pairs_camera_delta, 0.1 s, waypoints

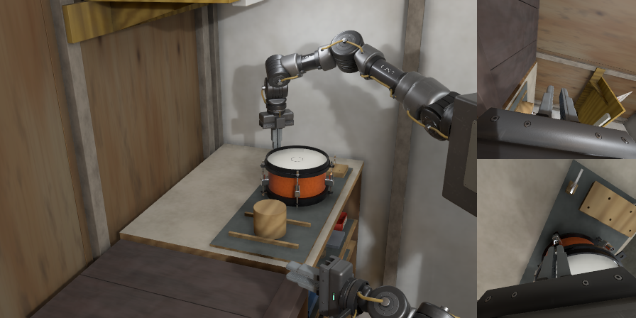R 134 -49 1830, 4 92 40, 96 -14 24, 4. L 112 229 1064, -78 -21 60, -5 -92 -38, 14. Camera 821, -3 -92 -39

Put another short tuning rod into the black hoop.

R: position x=+0 y=-2 z=-1 rotation rx=+0.1 ry=+0.0 rz=+0.0 grip=+12 | L: position x=+0 y=+1 z=+0 rotation rx=-0.2 ry=-0.2 rz=-0.2
